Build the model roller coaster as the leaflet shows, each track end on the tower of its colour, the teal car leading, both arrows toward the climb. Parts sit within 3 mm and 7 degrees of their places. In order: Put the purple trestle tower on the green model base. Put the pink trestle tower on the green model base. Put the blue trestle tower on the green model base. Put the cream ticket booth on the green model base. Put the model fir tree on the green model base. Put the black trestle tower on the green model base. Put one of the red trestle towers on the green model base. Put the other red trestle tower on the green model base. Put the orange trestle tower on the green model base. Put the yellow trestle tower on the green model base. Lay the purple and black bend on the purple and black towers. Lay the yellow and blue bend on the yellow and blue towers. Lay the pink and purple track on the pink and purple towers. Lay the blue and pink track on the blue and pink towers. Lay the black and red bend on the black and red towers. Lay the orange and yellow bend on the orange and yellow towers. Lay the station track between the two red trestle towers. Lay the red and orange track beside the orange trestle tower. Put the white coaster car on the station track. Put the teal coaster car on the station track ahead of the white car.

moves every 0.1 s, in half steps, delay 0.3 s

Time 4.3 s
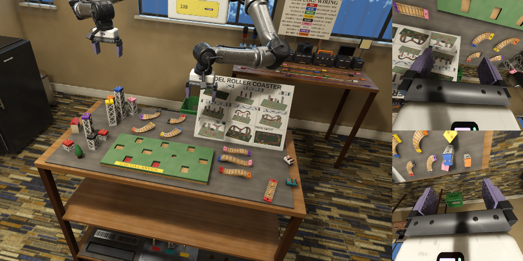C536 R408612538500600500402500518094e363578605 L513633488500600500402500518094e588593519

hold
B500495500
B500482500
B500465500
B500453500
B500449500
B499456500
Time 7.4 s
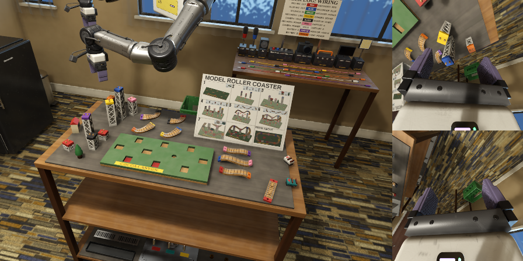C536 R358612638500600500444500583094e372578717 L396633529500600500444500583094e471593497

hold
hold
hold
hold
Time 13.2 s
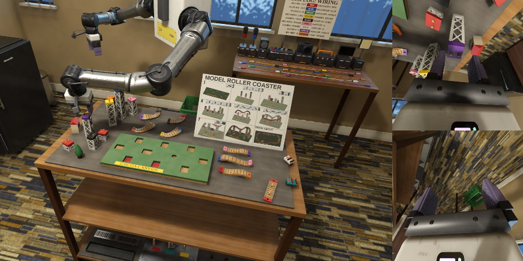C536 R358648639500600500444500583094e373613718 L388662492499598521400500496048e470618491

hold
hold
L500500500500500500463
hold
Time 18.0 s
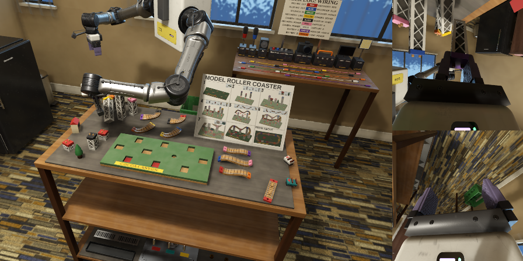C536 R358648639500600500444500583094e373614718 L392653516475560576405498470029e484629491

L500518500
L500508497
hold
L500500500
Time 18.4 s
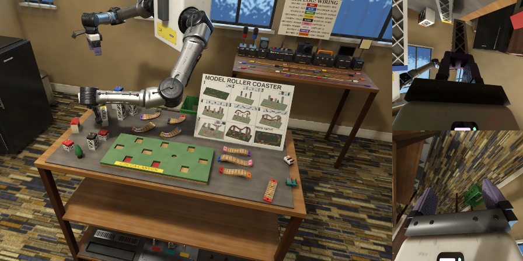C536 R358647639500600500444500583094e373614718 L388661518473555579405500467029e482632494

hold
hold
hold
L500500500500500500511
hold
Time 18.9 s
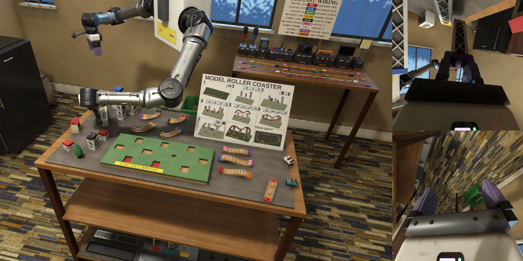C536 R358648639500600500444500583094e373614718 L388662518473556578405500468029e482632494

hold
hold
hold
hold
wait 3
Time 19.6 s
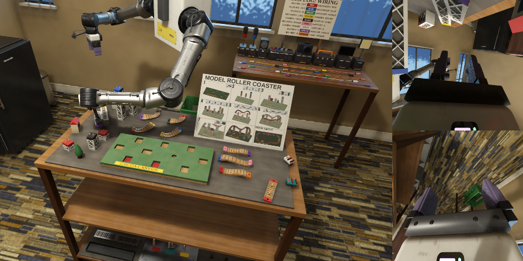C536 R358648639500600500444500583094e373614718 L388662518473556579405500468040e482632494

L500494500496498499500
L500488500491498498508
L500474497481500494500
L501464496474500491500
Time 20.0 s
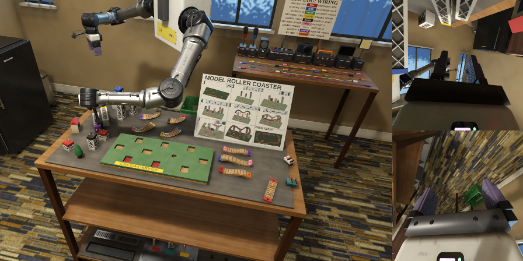C536 R358648639500600500444500583094e373614718 L388661518473557577406500467040e482632494

L501456493464500487500
L502462494458500485500
L504476493452502482500
L504494493452502482500
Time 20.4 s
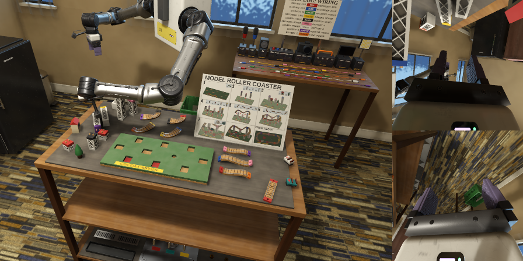C536 R358648639500600500444500583094e373614718 L389655517476571566406500467048e481626490

L502504491453500484500
L501510493455500485500
L502514494465500489500
L503514497475500492500
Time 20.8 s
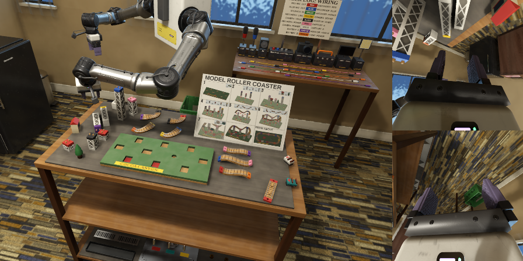C536 R358648639500600500444500583094e373614718 L389652516487591538405500467048e476617487

L501512498487500494500
L500508500
hold
L501502498
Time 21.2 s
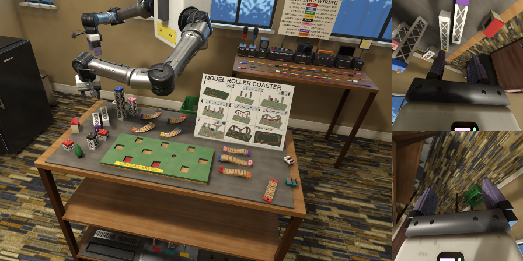C536 R358648639500600500444500583094e373614718 L390655515493598520405500467048e472615488

hold
hold
hold
L498504499502500501500
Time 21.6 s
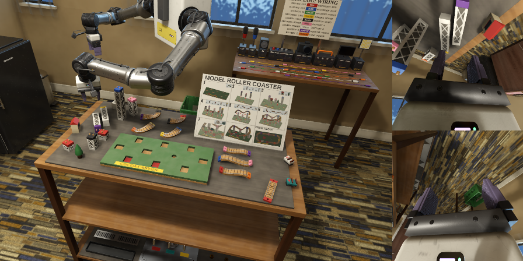C536 R358648639500600500444500583094e373614718 L390656515494598520405500467048e472615488

L500512497506500502496
L501524496515498505500e514512499
L502536491523496507500e521520500
L503548490530496508500
L502556489535496509500
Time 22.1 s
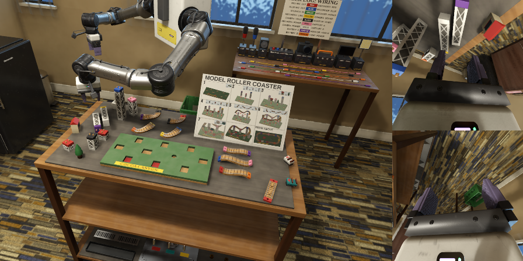C536 R358647639500600500444500583094e373613718 L390658514492597524406500467048e474616488

L501556490535496509500
L501552490530498508500
L501542493523498507500
L501532496515498505500
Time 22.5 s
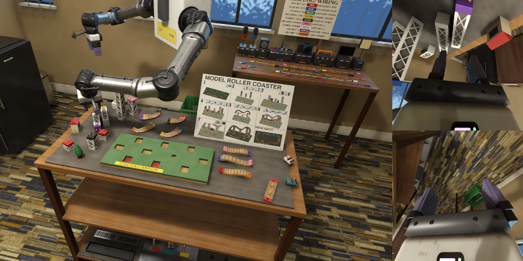C536 R358648639500600500444500583094e373613718 L390669512486588546407503465044e478624490

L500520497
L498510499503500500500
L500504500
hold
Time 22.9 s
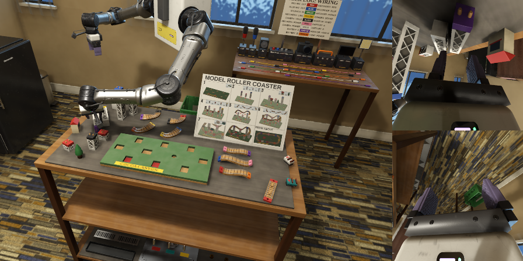C536 R358648639500600500444500583094e373613718 L390676511482581556407504464044e479628492

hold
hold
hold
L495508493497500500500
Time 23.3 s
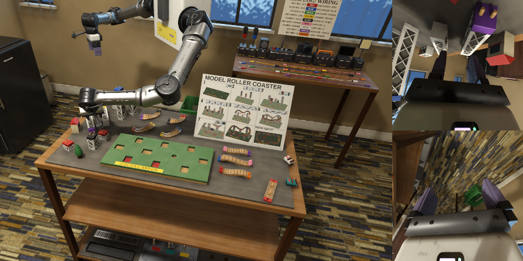C536 R358648639500600500444500583094e373613718 L390676511483581556407505464044e479629493

L495516488496500502500
L497526492
L500532497499500502493
L499532502
L500524500
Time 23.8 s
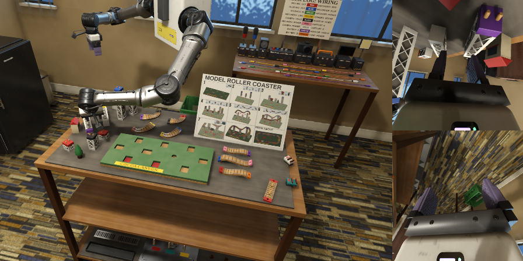C536 R358647639500600500444500583094e373613718 L389678509482582555407503464044e478629493

L500518500
L502518501500500497500
hold
hold
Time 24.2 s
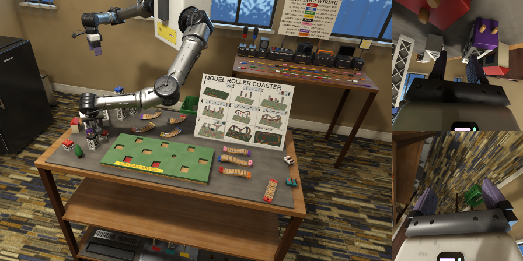C536 R358648639500600500444500583094e373613718 L389682509481582555407502464043e478631495

hold
L506516502501500496463
hold
hold
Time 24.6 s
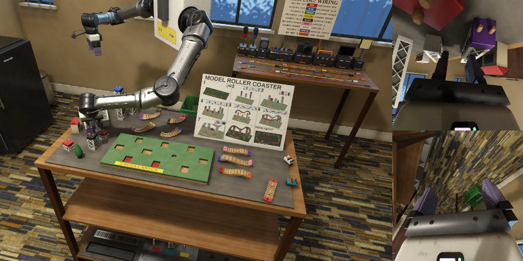C536 R357648639500600500444500583094e373613718 L389682509481582554407502464037e478631495

L516518506
hold
hold
hold
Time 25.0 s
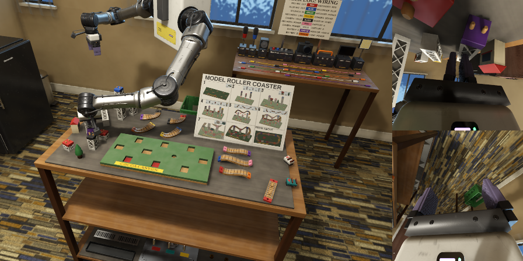C536 R357647639500600500444500583094e373613718 L387682509480581555407501465002e477631495

hold
L513524503500500494540
L514524502500500494540
L513524503500500494540
L511524502500500494540
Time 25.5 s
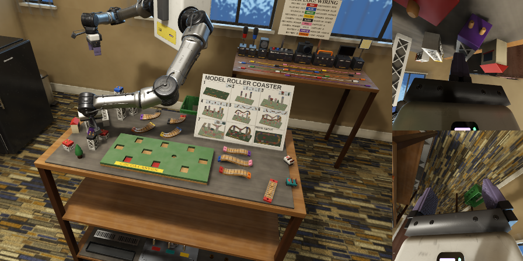C536 R357647639500600500444500583094e373613718 L388682509480581555406501465000e477631495

L513522503500500494535
hold
hold
hold
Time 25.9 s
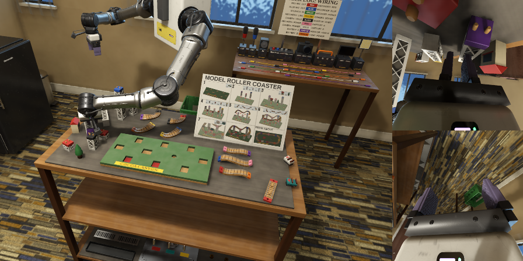C536 R357647639500600500444500583094e373613718 L388682509480581555406501465031e477631495

hold
hold
hold
hold
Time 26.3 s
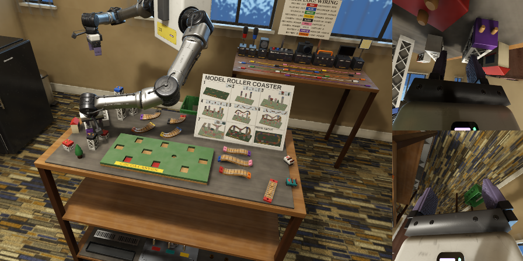C536 R358648639500600500444500583094e373613718 L389682509481581555406502465043e478631495

L502508501
L502494501498498496517
L500462500
L499428502e505468478
L499402504499502502500e505458473
L498394514497504500500e504456474
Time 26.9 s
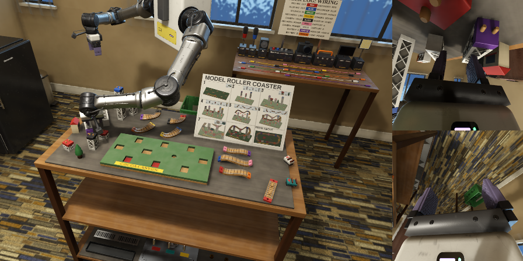C536 R358648639500600500444500583094e373613718 L389680510482582554407503464049e478630494

L495394530494506500500
L491404548489508501500
L488424566483510501500
L485442585480514502500
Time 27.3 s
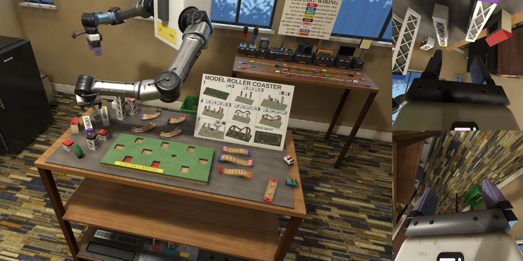C536 R358648639500600500444500583094e373613718 L389659513483583552406502466060e479621488

L483460596479518500500
L480470607476520500500
L480478609473520501500
L480480612473520501500
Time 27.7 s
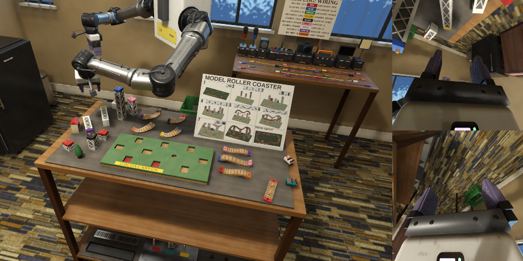C536 R358647639500600500444500583094e373613718 L386646529486590542403497475060e471616489

L482480611474520499500e417472548
L480478609476520498500e415468556
L481476608477522496500e413468568
L481478608477522496500e414466576
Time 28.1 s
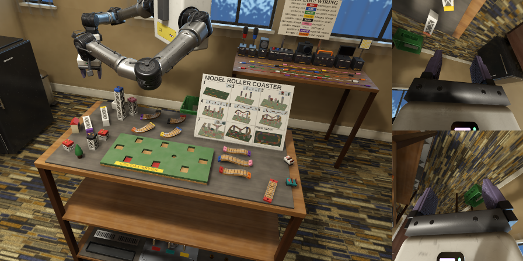C536 R358648639500600500444500583094e373614718 L382641552491596525401494490060e454611498

L482480603477520496500
L483480594478518495500
L487484573483514496500
L491488553489510498500
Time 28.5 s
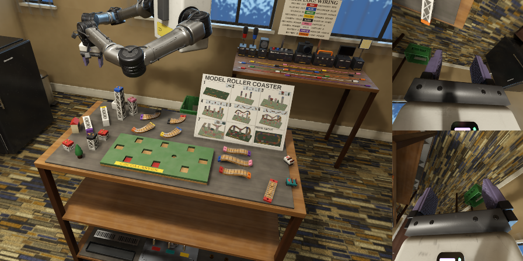C536 R358648639500600500444500583094e373614718 L378637574497600509400496506060e437604513

L495494530494506498500
L498498514
L499500504
hold
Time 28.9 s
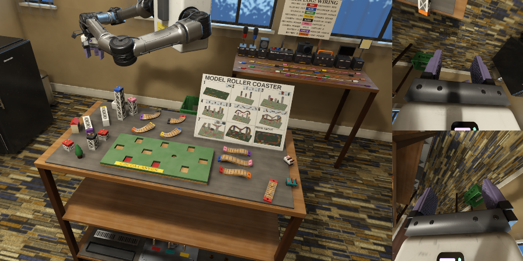C536 R358647639500600500444500583094e373614718 L376634586500600500401500514060e428600524

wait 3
L502504491502498501500
L503510479503496503484
L504520456507492504500
L505530436513488506500
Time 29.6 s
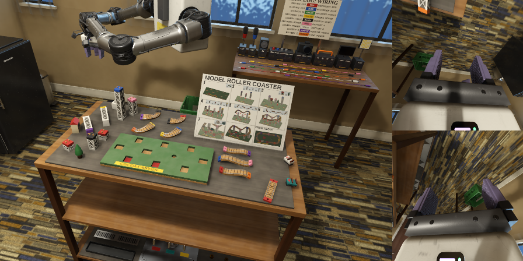C536 R358647639500600500444500583094e373613718 L376634586500600500401500514060e428600524

L506540413518482507500
L507546403520480507500e572540425
L509548397522478505500e578536427
L509548397522480505500
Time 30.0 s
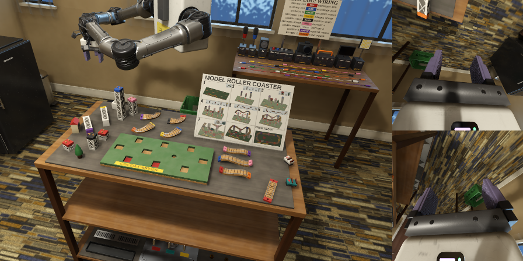C536 R358647639500600500444500583094e373613718 L376639576496600507400496507051e437606513

L508548396522480505500
L508548396523480504500
L508548396523478504500
L508548396523478504500
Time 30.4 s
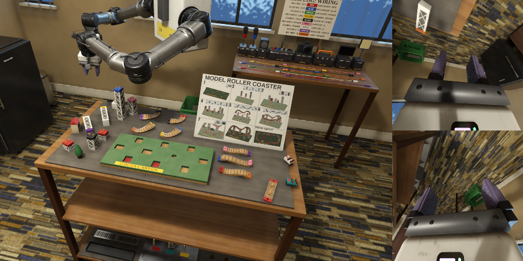C536 R358647639500600500444500583094e373613718 L378648555490597521401492492044e453614500

L508548396524480502500
L509546397524482502500
L509546397523482501500e541516485
L508548399524482500500e531514492
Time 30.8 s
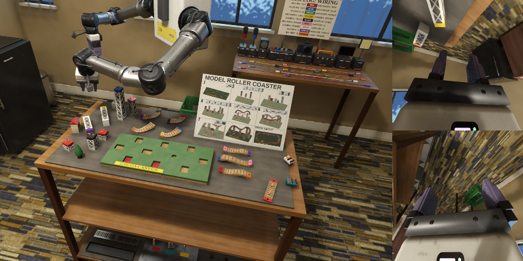C536 R358648639500600500444500583094e373613718 L380658533483592535403492475044e467621494

L506548410521482500500
L506550429517486499500
L505548454511492499500
L502542476506496500500
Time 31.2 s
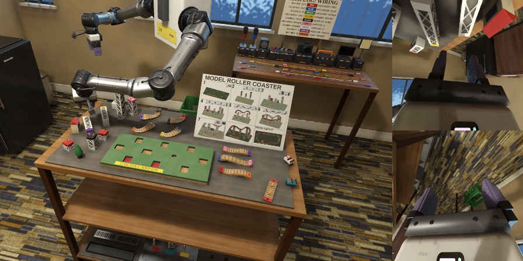C536 R358648639500600500444500583094e373614718 L382668512477584549408497462044e474624492

L499526492
L498514499
hold
L500502500
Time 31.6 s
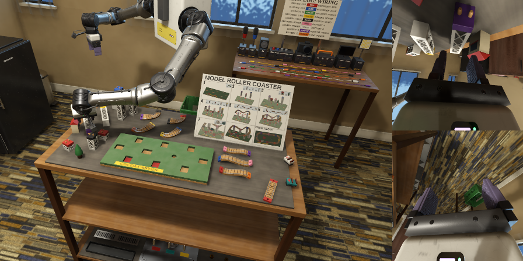C536 R358647639500600500444500583094e373614718 L383677503475581553410501457044e473627494

hold
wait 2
L501506493502500501500
L503514487503500503500
L503524490
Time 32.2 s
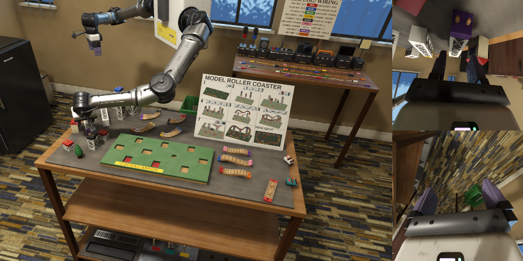C536 R358648639500600500444500583094e373614718 L382678503475581553410500457044e473628494

L501530498500500500493
L499530502
L499524502
hold
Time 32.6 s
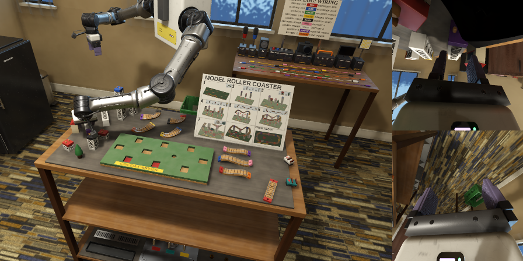C536 R358648639500600500444500583094e373614718 L383683501474580554410500457044e473629496

L501504498
hold
L500502500500500500463
L500500500
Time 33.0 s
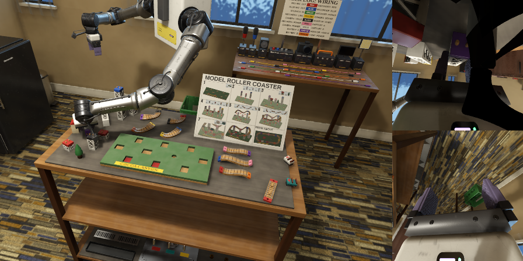C536 R358648639500600500444500583094e373614718 L383686502474580554410500457037e472630497

hold
hold
hold
hold
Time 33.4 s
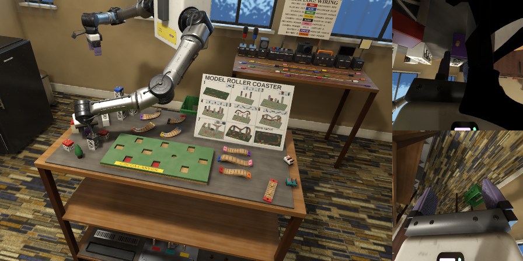C536 R358648639500600500444500583094e373614718 L383686502474580554410500457029e472630497

L503490500
L507478501500504503500
L517452502499510507500
L527430505498516511500
L540408505496524517500e556468459
L550398506496530520500e563462457
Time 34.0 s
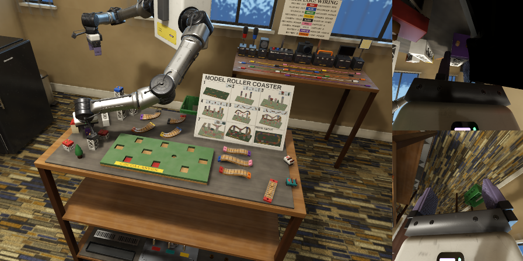C536 R358647639500600500444500583094e373614718 L385681502474580554408498460029e475629495

L556392506495532522500
L557392507495532522500
L556390508495532525500
L556394508495534525500
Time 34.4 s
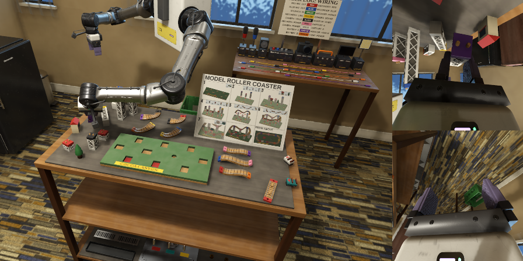C536 R358648639500600500444500583094e373613718 L394661503474579556404484478029e487623486

L564410508493538526500
L573432510492542530500
L586466513493548536500
L599496514490554542500
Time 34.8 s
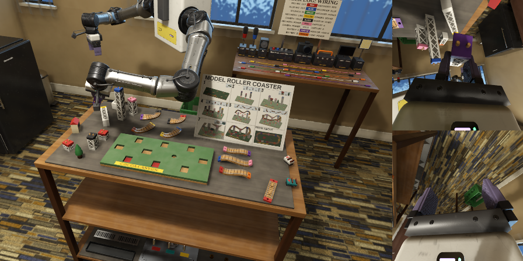C536 R358647639500600500444500583094e373613718 L408638505474577558407464506029e499616481

L609518514489558546500
L613530515488558551500
L613536515489560553500e620464511
L613536515489560553500
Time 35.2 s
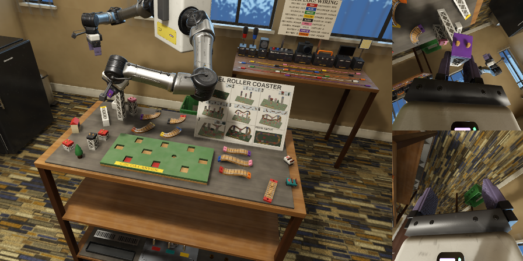C536 R358647639500600500444500583094e373613718 L426637508474574562426443537029e519613480

L613534515487558552500
L615534517487556552500
L613534515489556553500
L610532516489554553500
